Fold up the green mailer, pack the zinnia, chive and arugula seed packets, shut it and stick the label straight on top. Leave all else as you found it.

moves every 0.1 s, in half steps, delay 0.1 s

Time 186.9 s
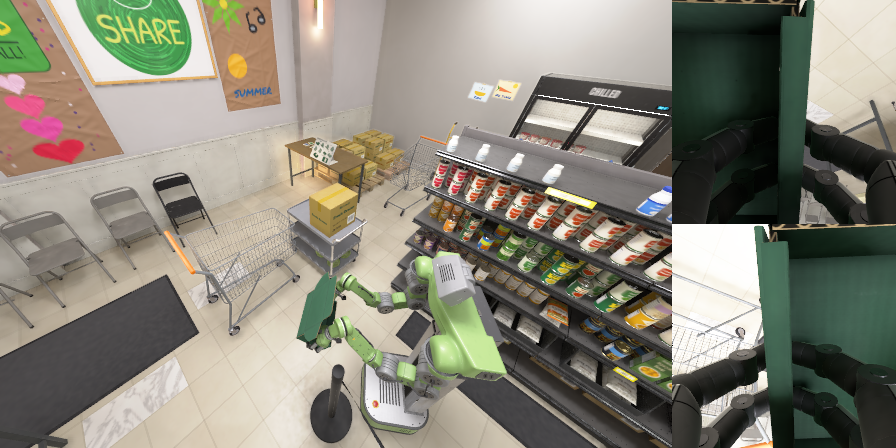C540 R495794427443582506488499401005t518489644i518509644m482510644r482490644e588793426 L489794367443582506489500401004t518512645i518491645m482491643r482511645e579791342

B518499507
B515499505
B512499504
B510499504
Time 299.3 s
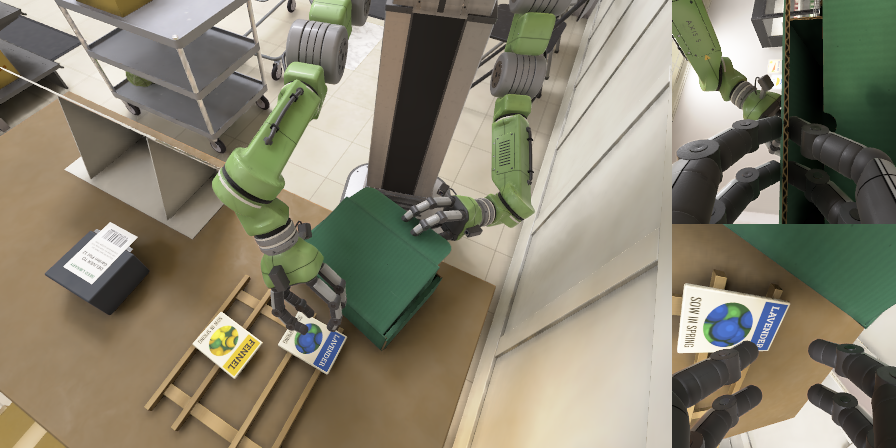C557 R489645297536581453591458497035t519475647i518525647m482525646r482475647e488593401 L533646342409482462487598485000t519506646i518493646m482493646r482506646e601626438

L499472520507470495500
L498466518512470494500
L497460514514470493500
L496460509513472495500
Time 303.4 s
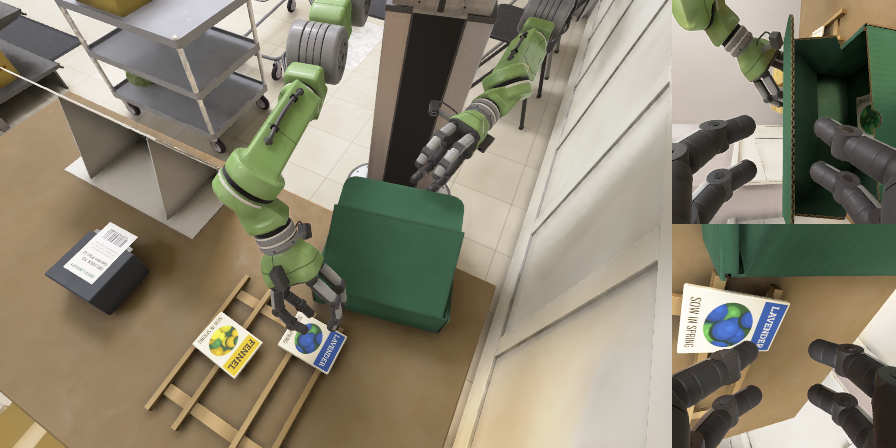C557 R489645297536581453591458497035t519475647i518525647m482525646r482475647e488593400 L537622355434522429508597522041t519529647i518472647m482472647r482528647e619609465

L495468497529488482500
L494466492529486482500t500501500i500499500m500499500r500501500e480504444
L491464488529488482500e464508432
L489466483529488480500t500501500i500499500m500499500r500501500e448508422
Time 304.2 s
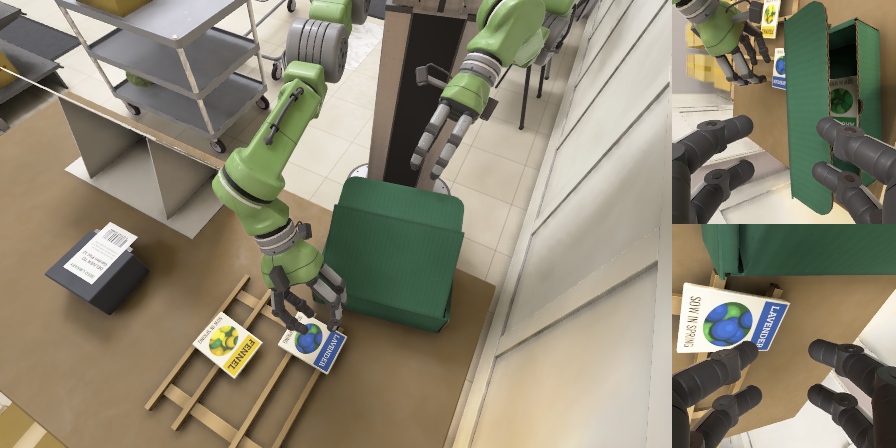C557 R489645297535581453591458497035t519475647i518525647m482525646r482475647e488592400 L533611348458567438524574563044t519530647i518470647m482470647r482530647e603607438

R502514509 L486496480529490480500m500499500
R501524513 L486498478529490480500t500501500e431472423
R501526515500502500500e499512504 L486500478529488480500t500501500m500499500e435468426
R501526515e504518511 L485504474529488480500t500501500i500499500m500499500r500501500e434466428
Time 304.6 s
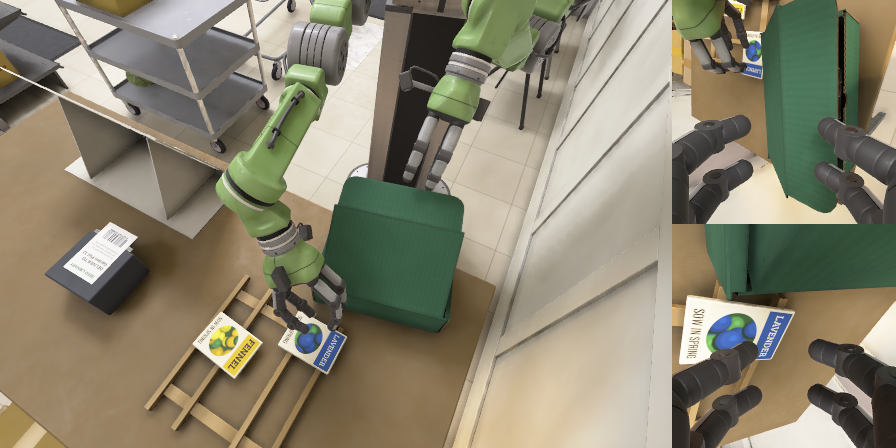C557 R489650299535581453591458496035t519475647i518525647m482525646r482475647e488595402 L530612344473583452528555579047t519531647i518469647m482469647r482531647e590602423

R503524513 L483508474529490480500t500501500m500499500
R503528515 L483514474529490480500t500501500i500499500m500498500r500501500e441460433
R504524511500502500500 L484516472527488482500t500501500i500499500r500501500
R502520511 L487514476522492485500m500499500
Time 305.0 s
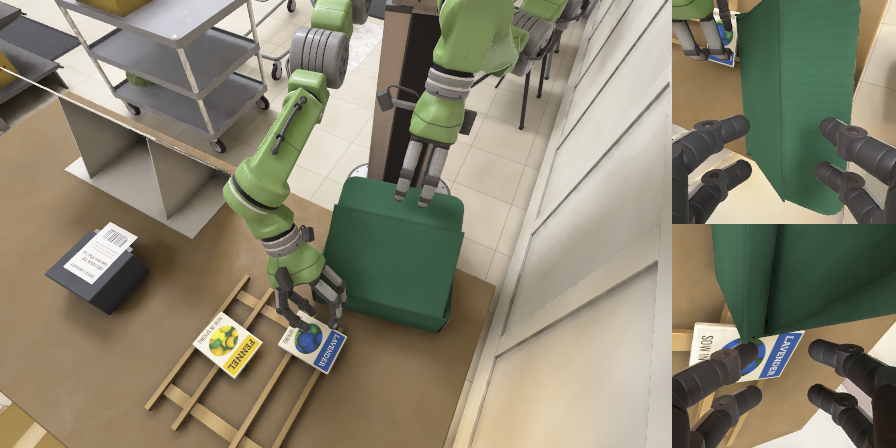C557 R489655301535581453591458495035t519475647i518525647m482525646r482475647e489599405 L527615338489594469527533591048t519532647i518468647m482467647r482532647e578593409

R503508507 Le480482473
hold
hold
hold
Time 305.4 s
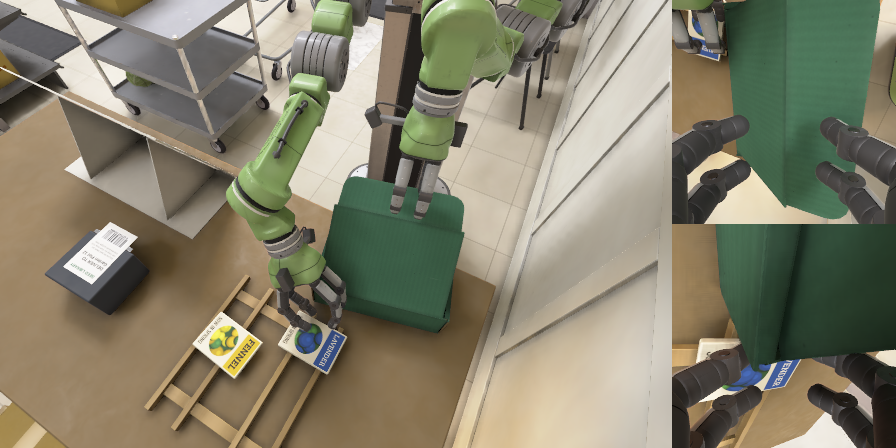C557 R489657301535581452591458495035t519475647i518525647m482525646r482475647e489600405 L526616337492596474527527592049t519533647i518467647m482467647r482533647e575591406

hold
R500500500 L500502500500498500500
R502500498
R502500500 L502500502500500500500
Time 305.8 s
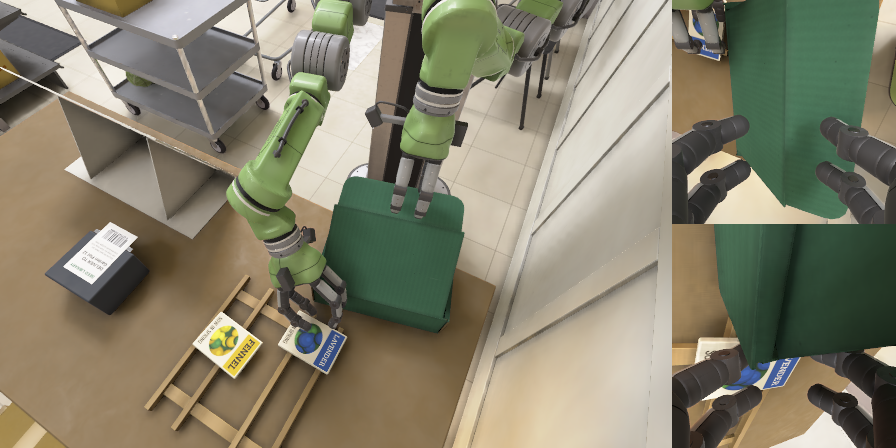C557 R489657301535581453591458495035t519475647i518525647m482525646r482475647e489600405 L526616337493596474526527593049t519533647i518467647m482467647r482533647e575591406

hold
hold
hold
R501498504 L462500512
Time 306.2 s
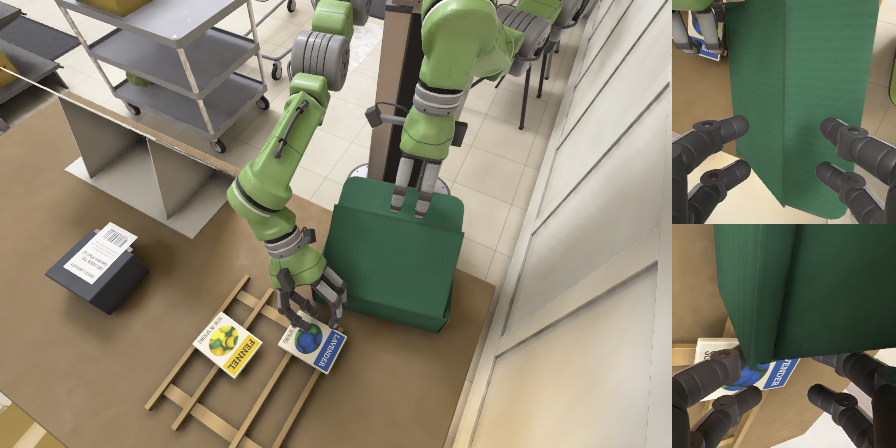C557 R489657301535581452591458495035t519475647i518525647m482525646r482475647e489600405 L526616337492596474526527592049t519533647i518467647m482467647r482533647e575591406

R503498507 L427506522
L430520529
R501498506 L459534528
L485538521495500503500
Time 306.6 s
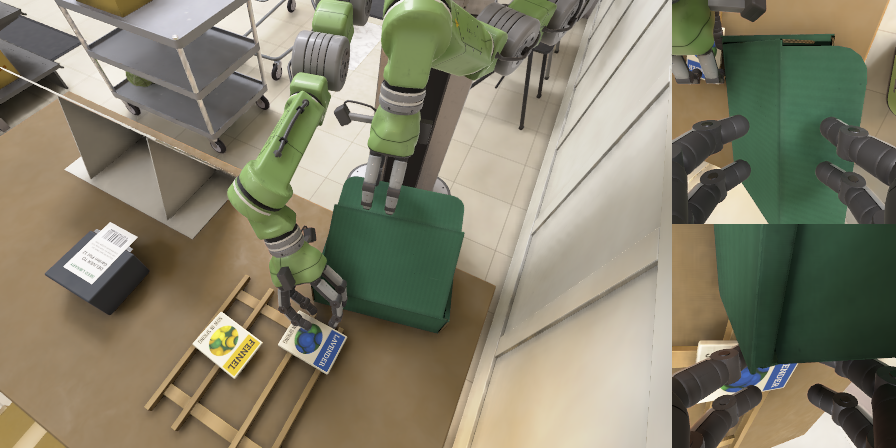C557 R489657302535581453591458495035t519475647i518525647m482525646r482475647e489600406 L514619341493596474526527593049t519533647i518467647m482467647r482533647e570590406

L499538512491500504500t500501500i500499500m500499500r500501500
L503540503489500504500t500502500
L501540494487500503500t500503500i500498500m500498500r500502500
Re499496496 L499538487487500505500e510544510
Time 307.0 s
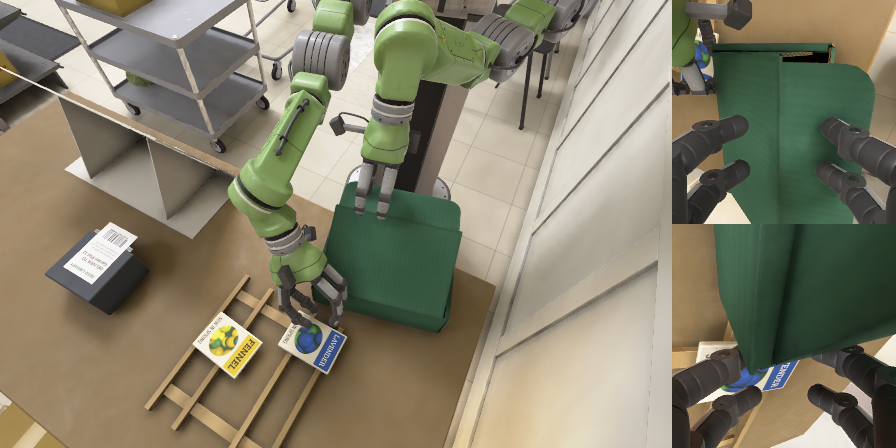C557 R490657302535581452591458495035t519475647i518525647m482525646r482475647e490601406 L513628342491594467526534590052t519534647i518467647m482466647r482533647e572598410

L496536483487500505500
R502500502 L494530472487500503500r500501500
L492526465491500502500
L494536472506500499500t500499500
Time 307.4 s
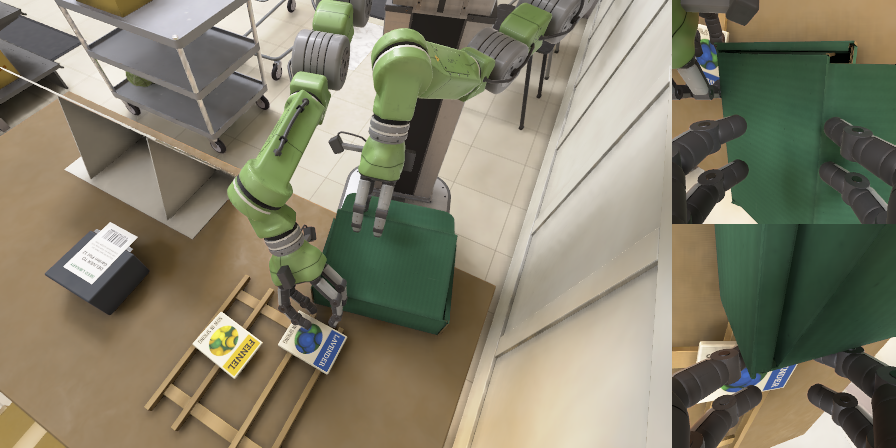C557 R490657302535581452591458495034t519475647i518525647m482525646r482475647e490600406 L511635336489591460525542587054t519536647i518466647m482465647r482538647e572604410

R502500502500498500500 L497544485519500496500t500499500
L499532494515500495500r500492499
Ri500502500 L500512498506500499500r500488499
Lr500486499
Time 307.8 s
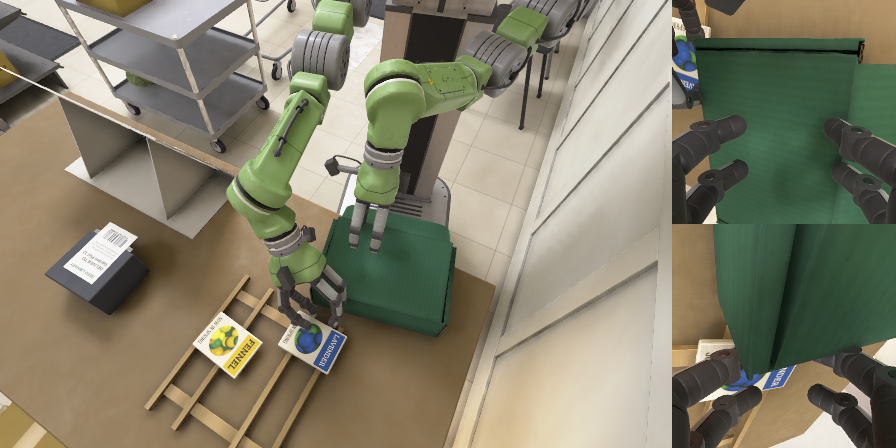C557 R489657302535581452591458495034t519475647i518524647m482525646r482475647e489600406 L511641335492595469526532591053t519535647i518466647m482465647r482545647e570602406

Ri500502500 Lr500484499
Ri500503500 L500496502t500503500i500497500m500497500r500485499
L504488509496502501500r500485499
L507478522493504503500t500504500i500496500m500496500
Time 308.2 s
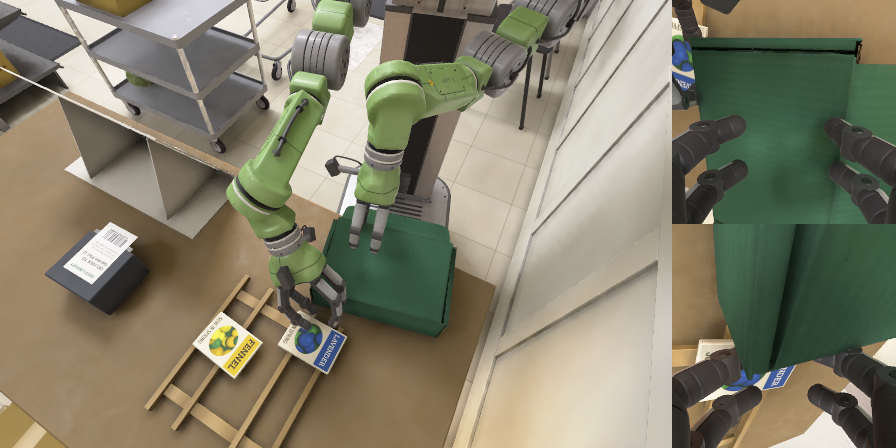C557 R489657302535581452591458495034t519475647i518524646m482525646r482475647e489600406 L511641336492595469526532591057t519537647i518464647m482464647r482541647e570602407

L514476546482504506500t500503500i500496500m500496500r500488499
L521482568473502508500
L528498584467500511500t500504500i500495500m500495500r500505500
L528512584465500510500t500501500i500498500m500499500r500509501
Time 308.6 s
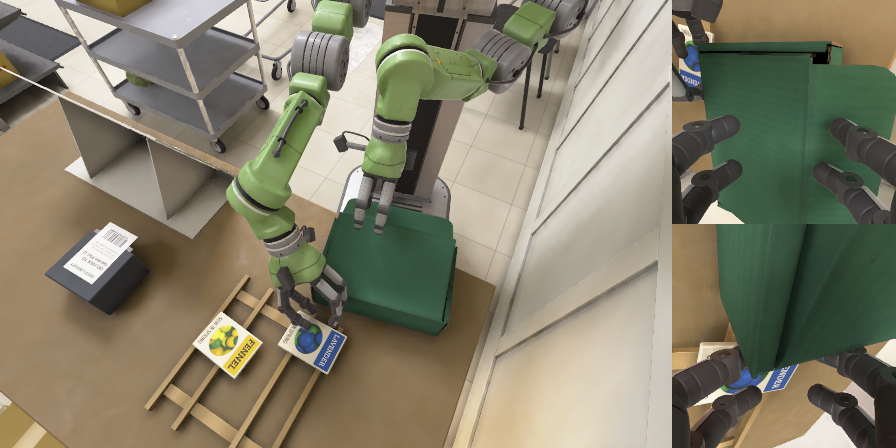C557 R489657302535581453591458496036t519475647i518527646m482525646r482475647e489600406 L514637345487589456526545585063t519540647i518460647m482460647r482530646e577607416

L523528569465500510500t500505500i500495500m500495500r500514501
L516536549467500509500t500501500i500499500m500499500r500508500
L508536527475500509500t500505500i500495500m500495500r500509500
L504532511482502506500m500496500r500505500
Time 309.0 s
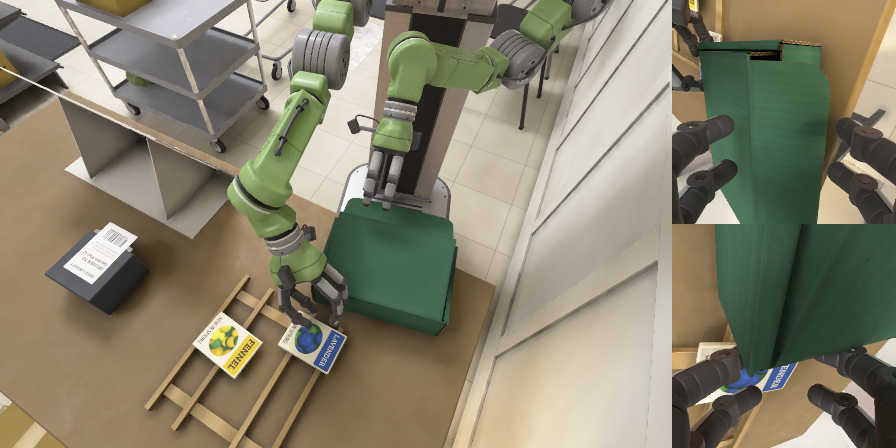C557 R490657302535581453591458496036t519475647i518527646m482525646r482475647e489600406 L518644357481574435521568571071t519544647i518457647m482457647r482543647e596617433

Ri500499500 L501520504
hold
hold
Ri500499500
L502496500
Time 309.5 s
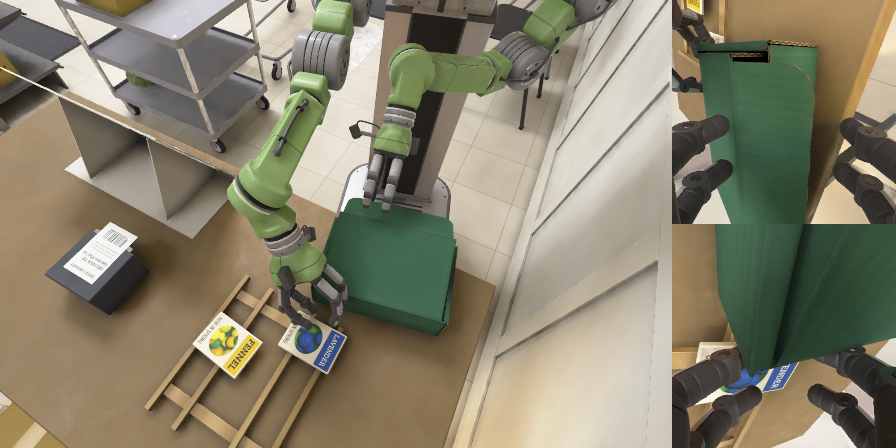C557 R490657302535581453591458496036t519475647i518526646m482525646r482475647e489600406 L518646358479571433521571568077t519546647i518454647m482453647r482546647e598619434

L502486498
L503474495
L502478492500502500500
L500488490
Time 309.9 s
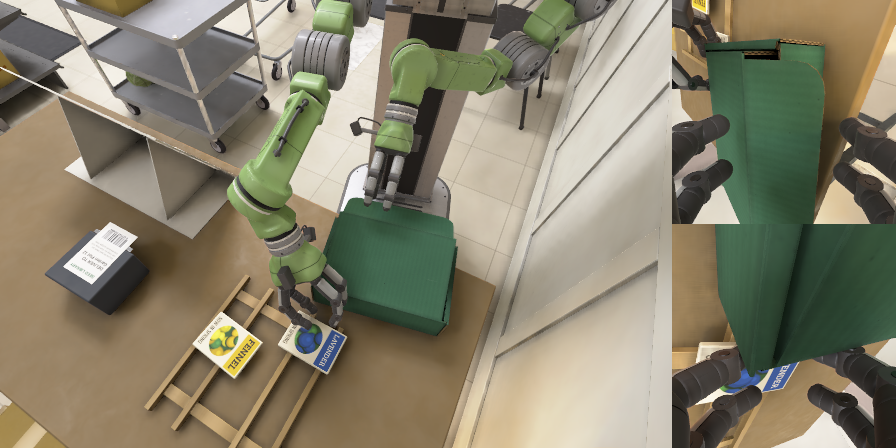C557 R490657302535581453591458496035t519475647i518526646m482525646r482475647e489600406 L518643357479571433521570568077t519546647i518453647m482453647r482546647e598618434

L497496487
L495498485
L496498483
L494494480
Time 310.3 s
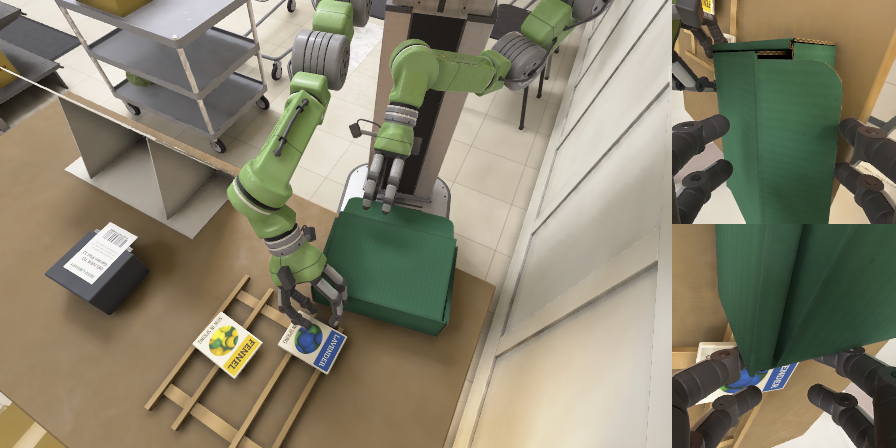C557 R490657302535581453591458496035t519475647i518526646m482525646r482475647e489600406 L517642353479571433522570568077t519547647i518453647m482453647r482547647e596618433

L492490473500500500500
L489490467504500499500
R502498502 L487490460511500496500
L486490456515500495500
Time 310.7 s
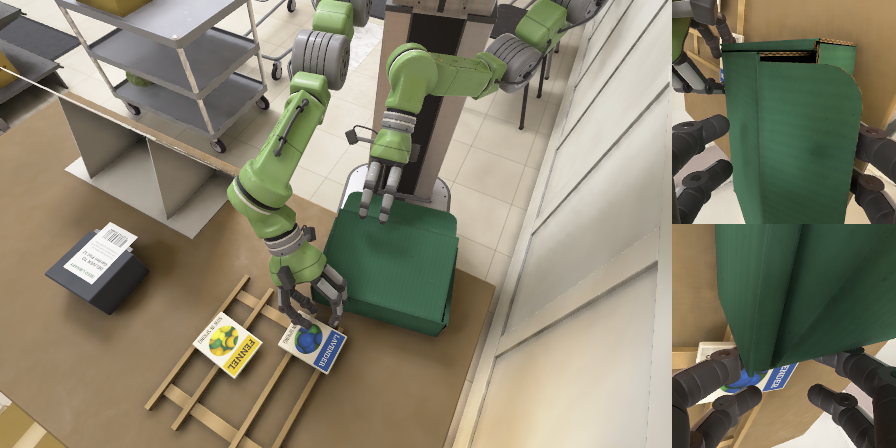C557 R490657302535581453591458496035t519475647i518525646m482525646r482475647e489600406 L515641346480574436522567570077t519547647i518453647m482453647r482547647e589616428

L486492454518500494500
L486498454522500493500
L487500456524500493500
Ri500501501 L489502458524500493500
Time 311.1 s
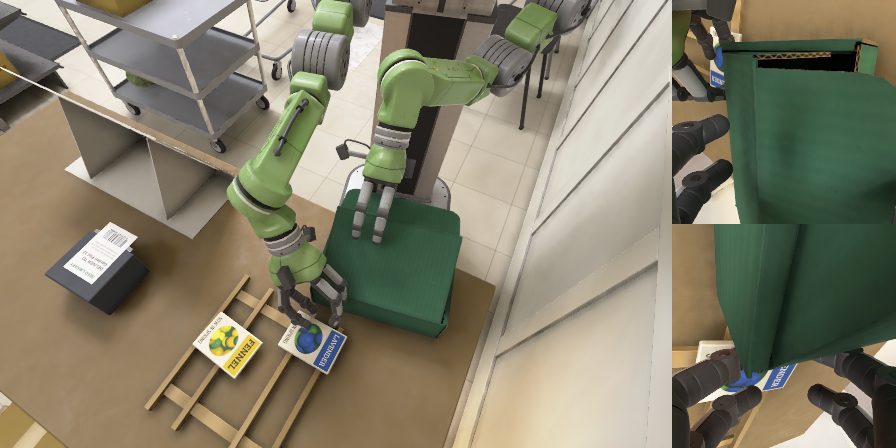C557 R490657302535581452591458496034t519475647i518525646m482525646r482475647e489600406 L512640338483582446525557579077t519547647i518453647m482453647r482548647e581612420

L494502474515500495500
Ri500502501
Ri500502500 Lr500497500
hold
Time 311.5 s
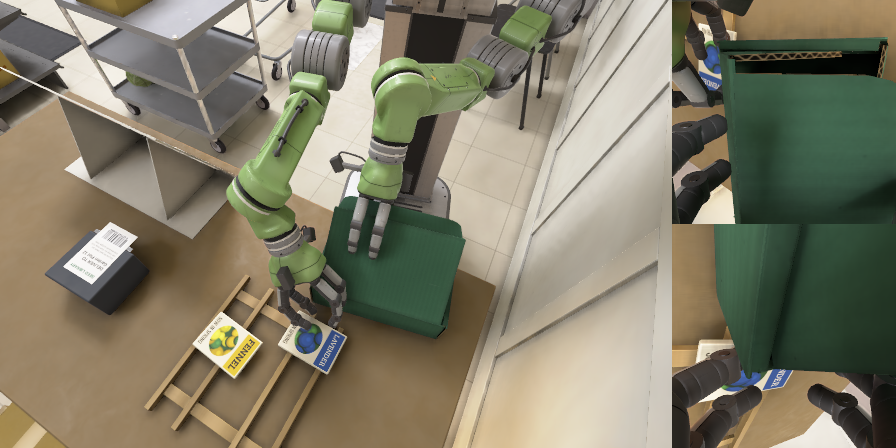C557 R489657302535581452591458495034t519475647i518525647m482525646r482475647e489600406 L511641333486587454527548583078t519547647i518452647m482453647r482549646e575608412

Lr500497500
Lr500497500
Lt500502500i500499500m500499500r500499501
Ri500502500 L509494514499500512500t500503500m500498500
L520488529497502524500t499503500i500498500r500500501
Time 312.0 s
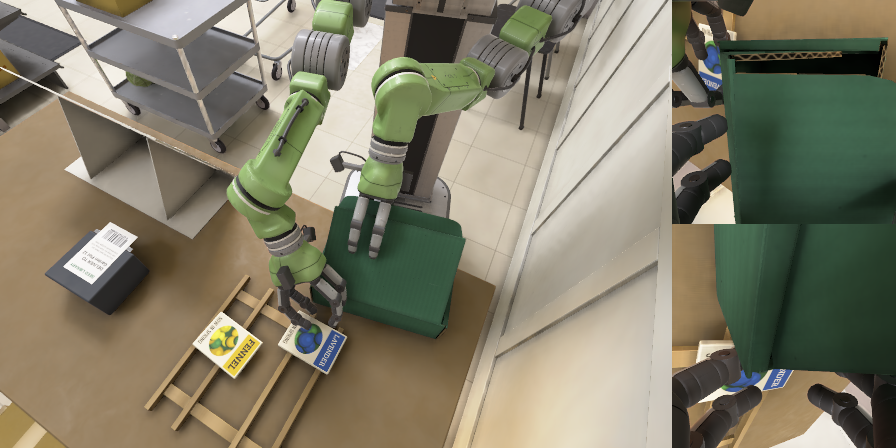C557 R489657302535581453591458495035t519475647i518525647m482525646r482475647e489600406 L511640334483587453525549583080t519548647i518452647m482452647r482548647e577608413

Ri500502500 L529490546495500532500t500502500i500498500m500498500r500500501
L534496557496498536500r500501500
Ri500499500 L537500564499498539500
L534500565502498537500r500501499
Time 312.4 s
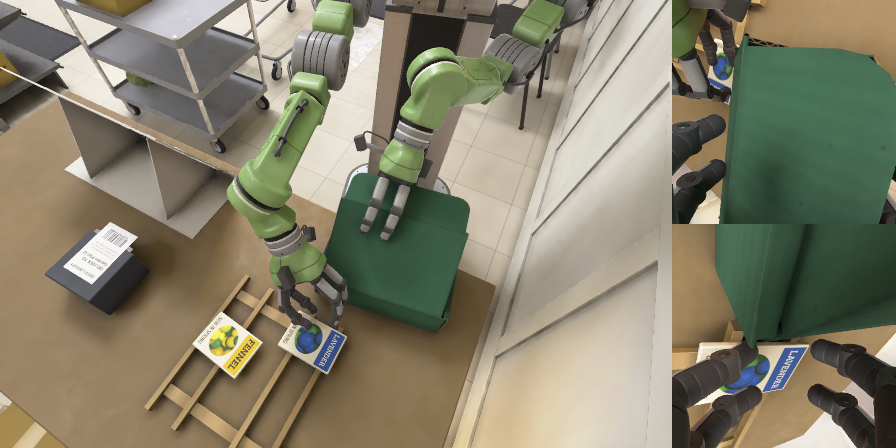C557 R490657302535581453591458496036t519475647i518527647m482525646r482475647e489600406 L517639344463579451512556582084t519550647i518450647m482449647r482549647e592614426

L530492558503498531500m500502500
L522480546505498524500r500501500
L513472525505500513500
L505472507
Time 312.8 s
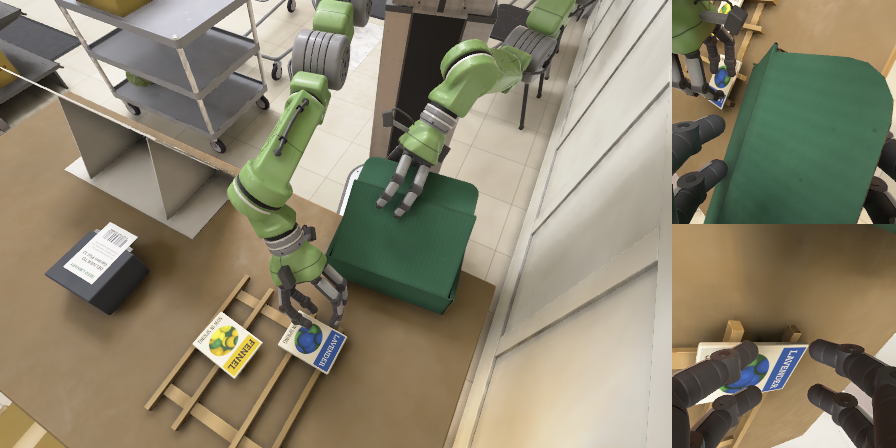C557 R490657302535581453591458496035t519475647i518526647m482525646r482475647e489600406 L521635353450573453501555584084t519550647i518450647m482450646r482550647e602615436

L500480500
hold
L502498502
hold
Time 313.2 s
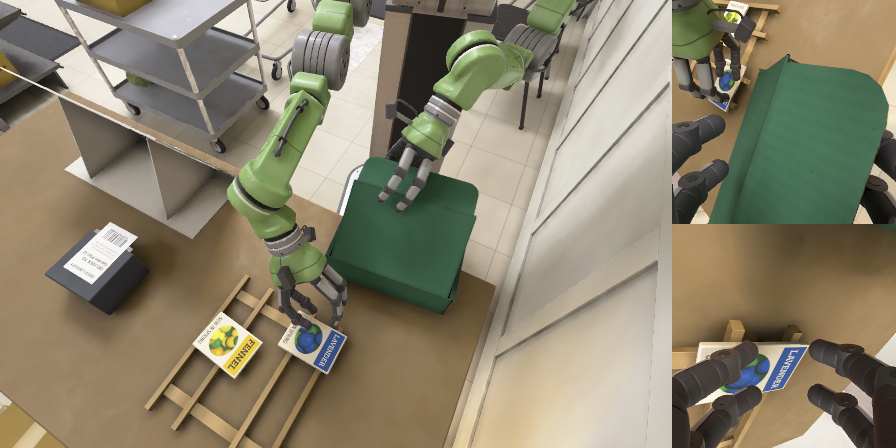C557 R490657302535581453591458496035t519475647i518526647m482525646r482475647e489600406 L521633353450573453501554584084t519550647i518450647m482450646r482550647e601615436

L503498503t500502500i500498500m500498500r500502500
L519486506502500498500
L538472513507500495500i500498500
L538462523510498494500t500502500i500497500m500497500r500503500
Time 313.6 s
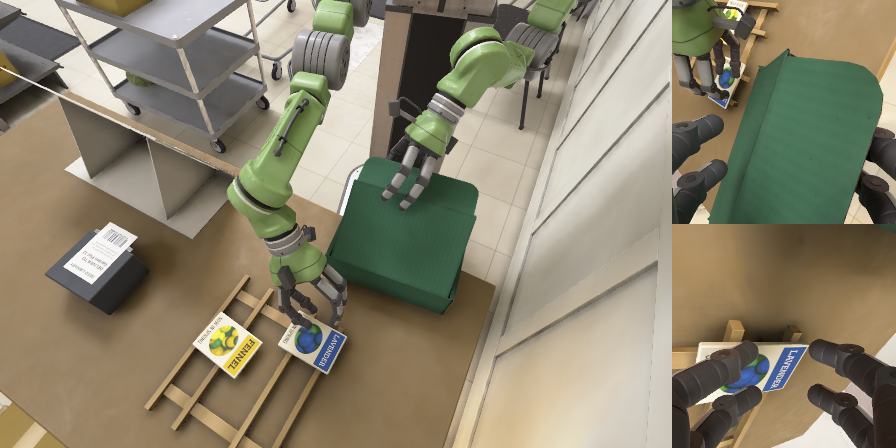C557 R490657302535581453591458496035t519475647i518526647m482525646r482475647e489600406 L525630354451575455502553585087t519552647i518449647m482449647r482551647e602613437

Re500498498 L526458529510494494500i500498500m500498500r500502500e498486498
L515456526510492492500t500504500i500496500m500496500r500504500
L509458514510492492500t500501500i500498500m500498500r500501500
L502464500510492494500t500503500i500497500m500497500r500503500
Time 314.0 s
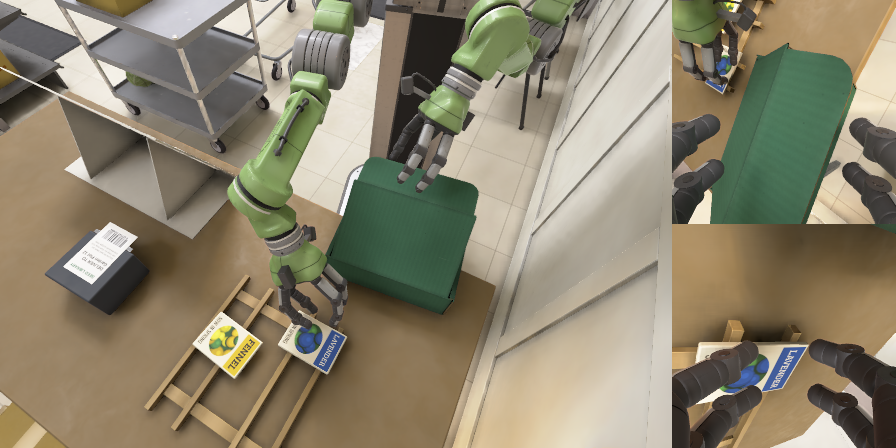C557 R490657302535581453591458496035t519475647i518526647m482525646r482475647e489600406 L529622359457580458500546589093t519555647i518446647m482446647r482555647e601609435

L498474489508494494500
L494488482
L491498477
L488502471
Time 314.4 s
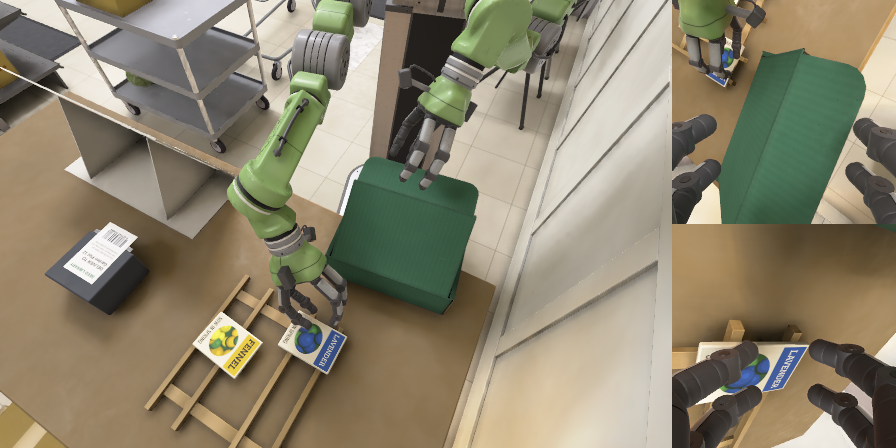C557 R490657302535581453591458496035t519475647i518526647m482525646r482475647e489600406 L528619355460583460499543590096t519557647i518444647m482444647r482556647e596606430

L486502464
L483502457
L480502454r500499500
L481502457
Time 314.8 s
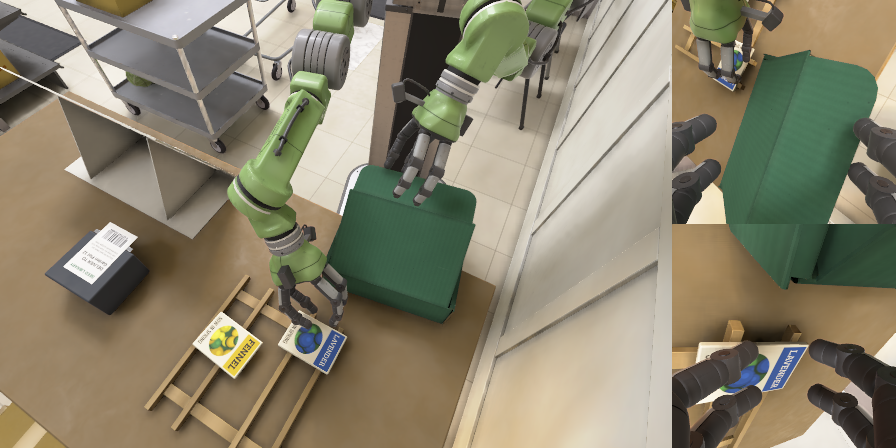C557 R490657302535581453591458496035t519475647i518526647m482525646r482475647e489600406 L525619348460583460499543590096t519557647i518444647m482444647r482558647e593606426

L486500464r500498500
L492498480
Lr500498500
L502498500
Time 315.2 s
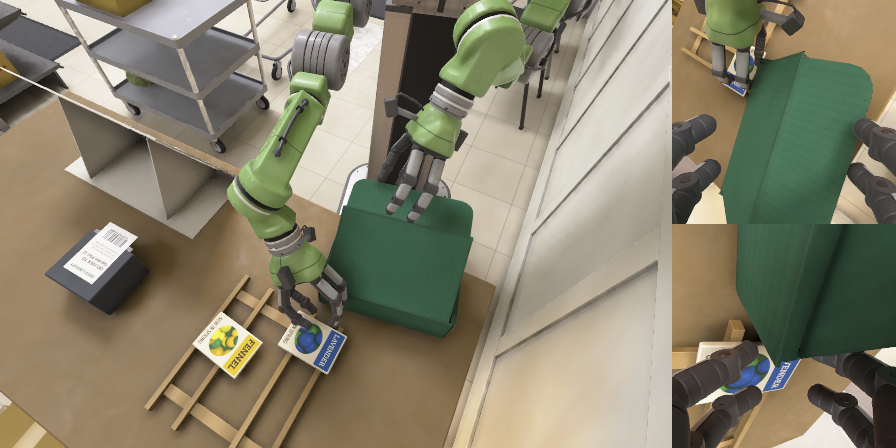C557 R490657302535581453591458496035t519475647i518526647m482525646r482475647e489600406 L522620341460583460499543590096t519557647i518444647m482444647r482557646e588605420

hold
L502500500500498502500m500501500r500498500
R506498499500502500500 L500500500500492502500t500499500i500501500
R515498497500504502500 L498502498497486503500t500498500i500502500m500502500r500499500
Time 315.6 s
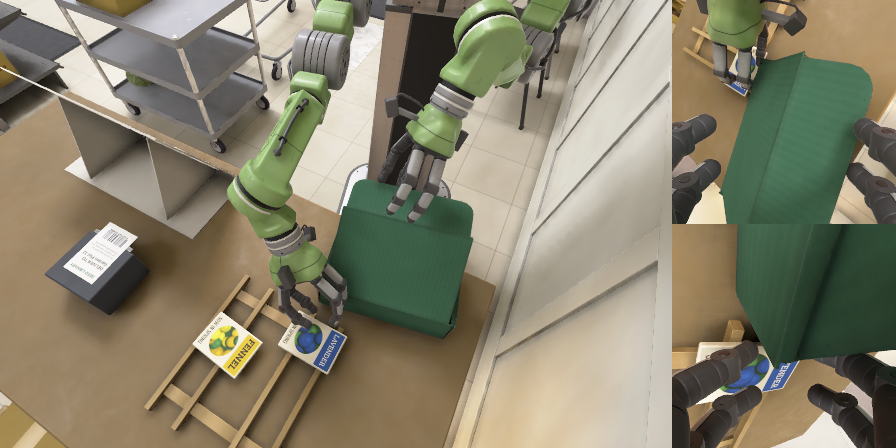C557 R490657302535581452591458495035t519475647i518526647m482525646r482475647e490600406 L522620341460582459497543590096t519557647i518444647m482444647r482556646e589605420

R516498500500504502500 L497512495495490505500t500494501i500508501m500509501r500491501
R512500501500504500500 L497528495496502507500t500487500i500519500m500519500r500480500
L496538491497510505500t500486500i500519500m500519500r500479500
Ri500502500 L493542486497512503500t500493500i500509500m500509500r500488500
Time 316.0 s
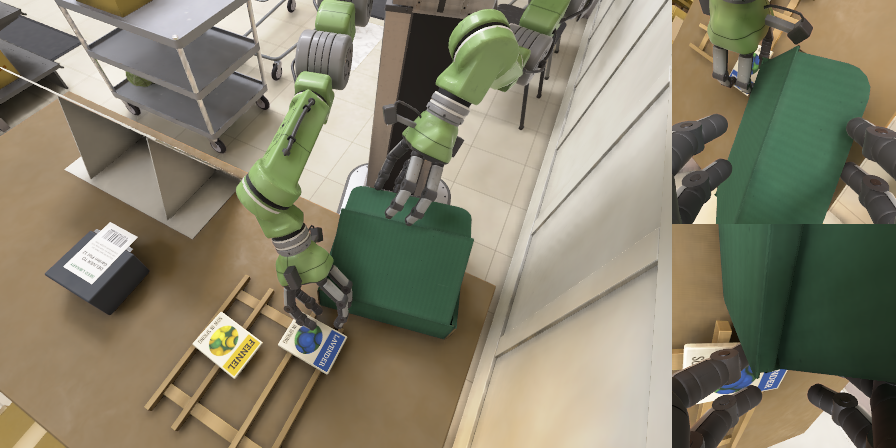C557 R492656301533581451591458493033t519475647i518524647m482525646r482475647e491600406 L521624340458580457494545589071t519546647i518459647m482460647r482545647e590608421

L490542481496514499500t500490500i500509499m500509499r500487499
Ri500503500 L489544477499514496500t500494499i500503499m500505499r500492499
L484542472501516494500t500497500i500501500m500504500r500496500
L483542467507518495500i500500501m500507500r500496500
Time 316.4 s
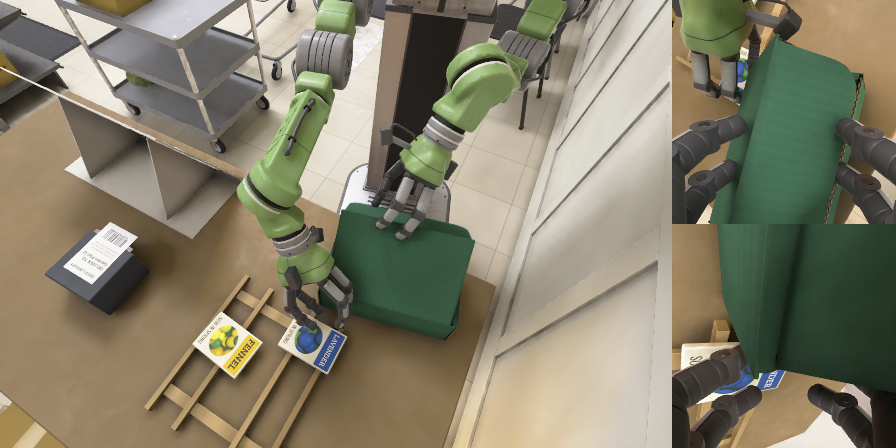C557 R492656301533581451591458493034t519475647i518524646m482525646r482475647e491600406 L518632335455580461505546589062t519543646i518466646m482458646r482544647e588610418

Ri500503500 L483538467511520498500i500499500m500506500r500497500
Ri500503500 L485532468512518501500t500498500i500501500m500507500r500495500
L486524470512514501500t500499500m500505500r500496500
L487518475512512501500t500502500i500497500m500501500r500499500
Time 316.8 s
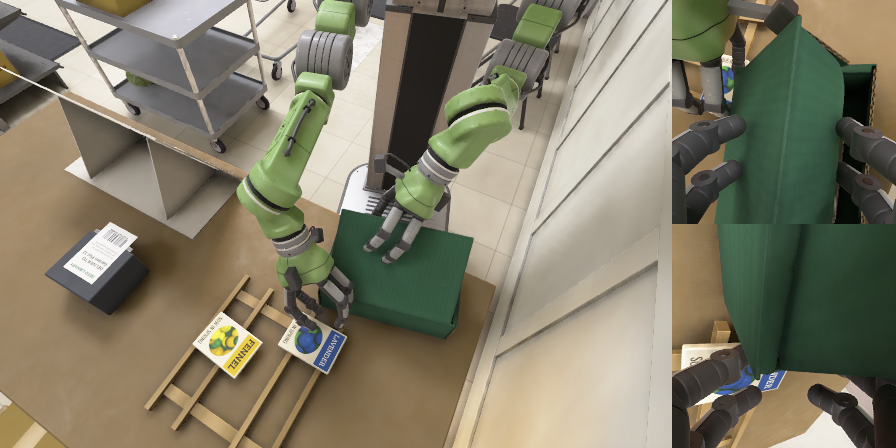C557 R492657301533581451591458493035t519475647i518525646m482525646r482475647e491600406 L515639329451584474517538591062t519543647i518465647m482462647r482543647e584608408

Ri500503501 L491510484t500505500i500495500m500498500r500502500
L497504493502502500500
Lr500503500
Lr500501500
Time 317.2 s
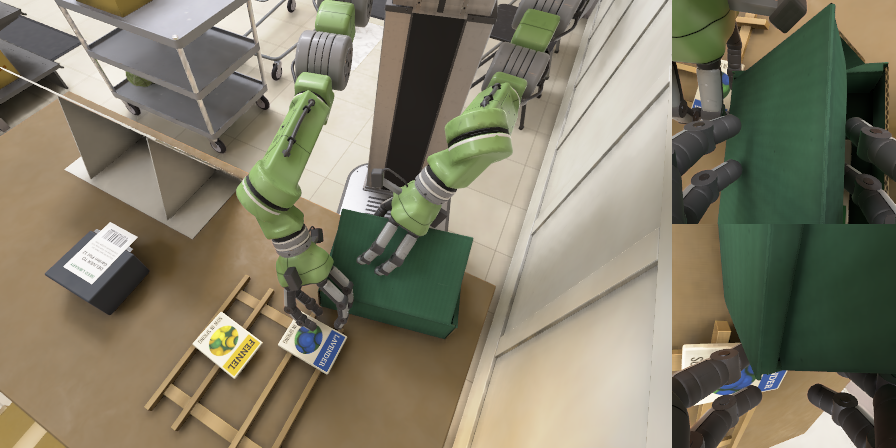C557 R492657301533581451591458493036t519475647i518527647m482525646r482475647e491601407 L514641327451584479520534592073t519550646i518461647m482460647r482545647e583606405

hold
Ri500501500
Lt500498501
hold
Ri500501500 Lt500498501
Ri500501500 Lt500498501
Ri500499500
Lt500498501
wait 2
L505498507498490498500
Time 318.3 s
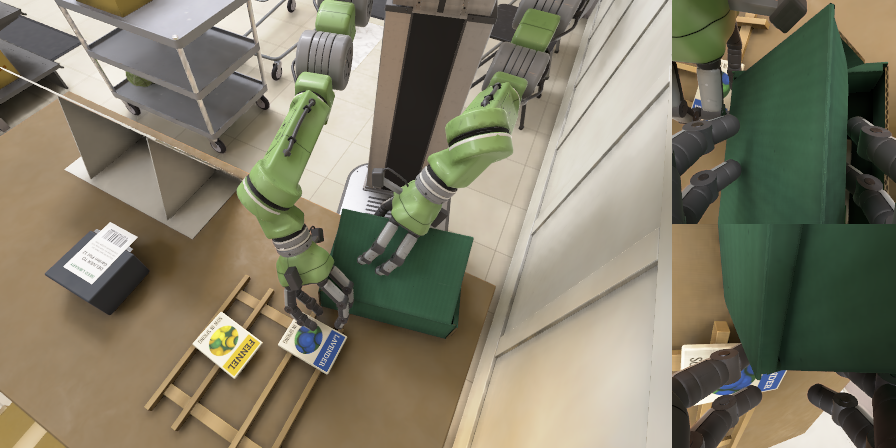C557 R492657301533581451591458493035t519475647i518526647m482525646r482475647e491601407 L514641327451584479520535592075t519551648i518461647m482460647r482546647e583606405

L511496517497476493500t499498500
L509494514499472485500
L505494507503476476500
L500498500505484470500t500498500
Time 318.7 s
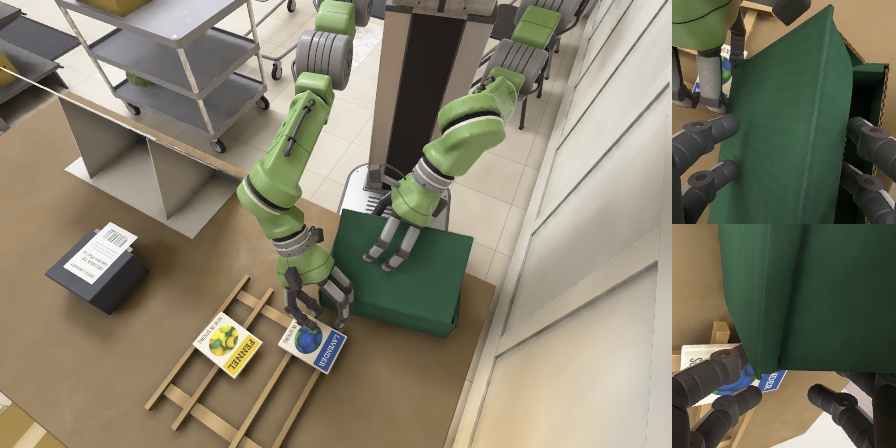C557 R492657302533581452591458493035t519475647i518526647m482525646r482475647e491601407 L515640329460588472509534594075t518552648i518461647m482457647r482546647e581605407

L498500498505492468500m500503500
L497504497509500471500r500499500
L496508499512506474500m500503500
L496512501512512474500m500504501
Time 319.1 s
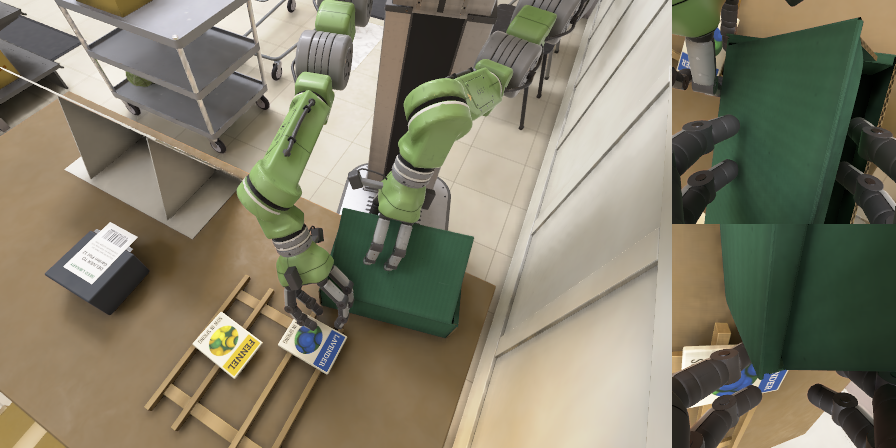C557 R492657302533581452591458493036t519475647i518526647m482525646r482475647e491601407 L515641328481595476512527596075t518552648i518461647m482458646r482546647e573598401

L495514505512516474500t501497500
Ri500499499 L496514507511516478500m500506501r500497500
L500516510507512487500m500507501
R502498502 L502514511505508495500t500499500m500506500r500495500
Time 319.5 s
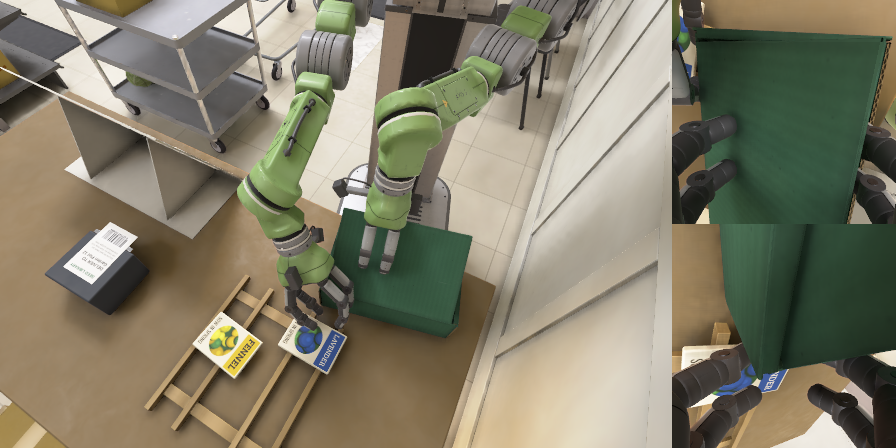C557 R492657301533581452591458493035t519475647i518526646m482525646r482475647e491601407 L515643329495599484525517595075t519550648i518459647m482458647r482548647e567594397

L504514511509504498500m500506500r500494500
L502510509509502498500t500498500r500493500
Li500503501m500507500
Ri500500501 Li500504501m500508500r500492500
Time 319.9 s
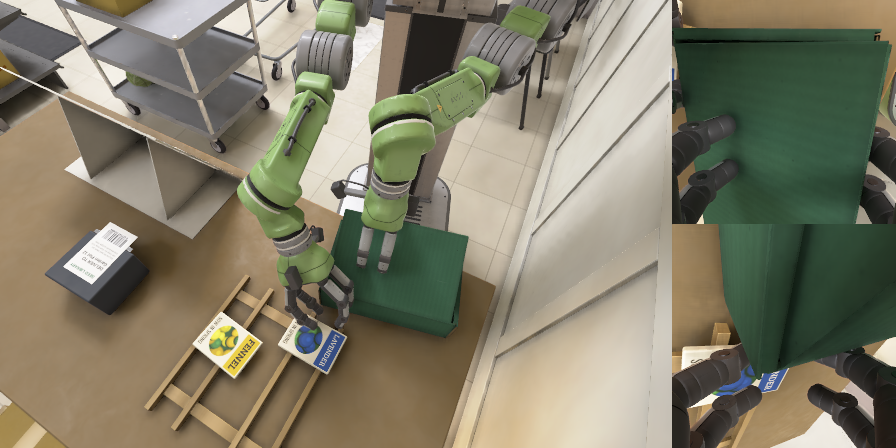C557 R492657302533581452591458493035t519475647i518525646m482525646r482475647e491601407 L515645330497599487527513595076t519549648i518457647m482457647r482548647e567593396

L501506504t500499499i500505501m500508499
Lt499498499r500491500
L501508504508502500500i500506500m500509499r500491499
L503510507513502497500t499497499i500507500m500510499r500489499
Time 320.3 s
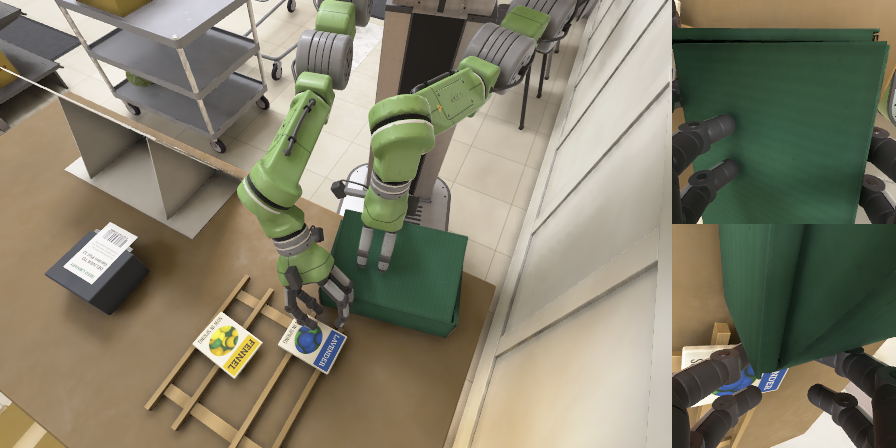C557 R492657302533581452591458493035t519475647i518525647m482525646r482475647e491601407 L515645330497599487527513595075t519549647i518457647m482458647r482548647e567593396

L504512511515502495500t500500499i500505500m500507499r500492499
L504516517515502495500t500501500
L506516520513502497500t501502500i500507500m500508499
L506516520513500497500t501499501i500512500m500513499r500489499
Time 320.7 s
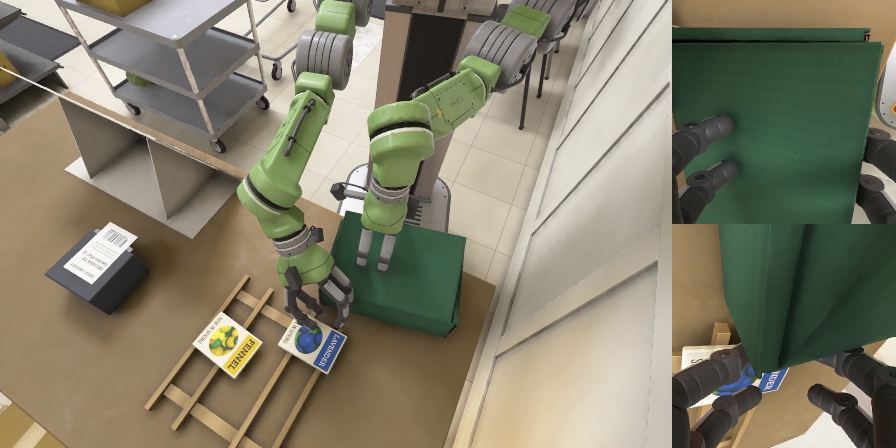C557 R492657302533581452591458493035t519475647i518525647m482525646r482475647e491601407 L516645332498600494528506596079t518549646i518454647m482455646r482548646e566591395

L508516520513500495500t501504501i500509500m500509500r500493500
L508518518515502495500t500501501i500513500m500513500r500489500
L507520516515502495500t500508501i500507501m500506501r500496501
L505520513515500495500i500507500m500506500r500492500
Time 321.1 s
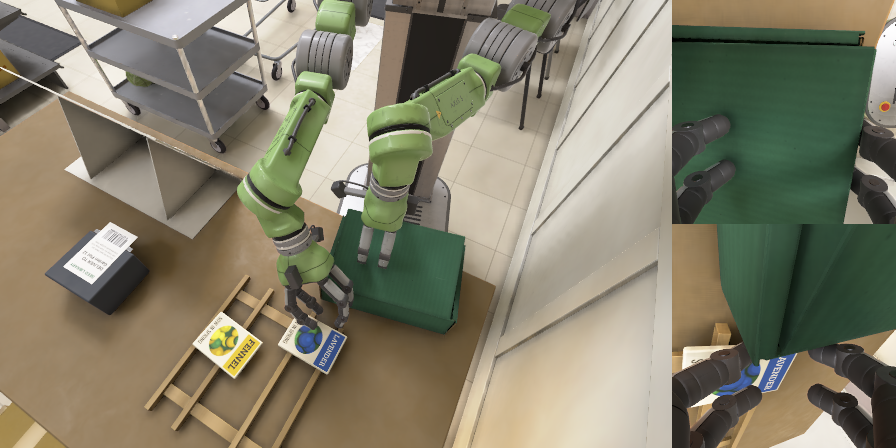C557 R492657302533581451591458493035t519475647i518525647m482525646r482475647e491601407 L516646334500600498528502596083t519552647i518453647m482455646r482550647e566591394

L505520513515500495500t499510500i500499501m500498502r500496501
L504514509515500497500t499502499i500498500m500494501r500497500
L503508507511500496500t500498499i500496501m500489500r500506500
L503506505t500495499i500496500m500489499r500507499
